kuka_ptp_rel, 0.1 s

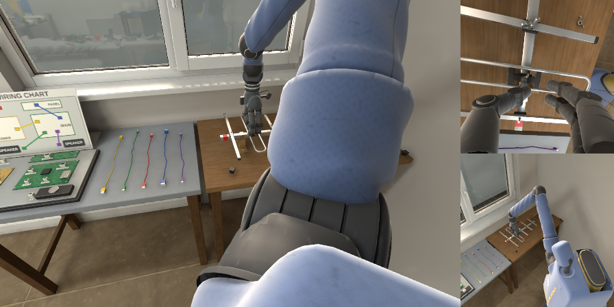R joints -6 133 -48 108 -31 31 -28, 374 -837 121, -6 6 -100, -68 73 8, 27, tips 0 -23 175, 15 27 178, -15 26 178. Torso joints 587. Base. Head -63 40. Camera 91 -84 653, 35 -68 -64, -89 -45 0

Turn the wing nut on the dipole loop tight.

PTP_REL {A1 0.16, A2 -0.29, A3 -0.45, A4 -0.92, A5 0.06, A6 0.62, A7 -0.28}
GRIP(32.3)
SET_thumb({thumb_x 0.0, thumb_y -2.2, thumb_z 1.0})
